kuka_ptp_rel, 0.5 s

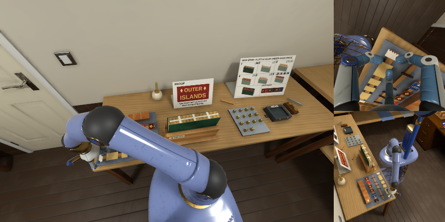R joints -62 52 3 87 -4 42 67, 293 473 850, 0 -1 -100, 100 0 0, 32, tips 0 -24 132, 20 12 132, -21 12 132. Torso joints 581. Base. Head -10 54. Camera 12 138 1596, 58 -10 -81, -18 -98 0

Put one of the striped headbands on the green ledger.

PTP_REL {A1 -0.10, A2 4.75, A3 -0.12, A4 -2.71, A5 -0.19, A6 -1.91, A7 -0.42}
GRIP(31.7)
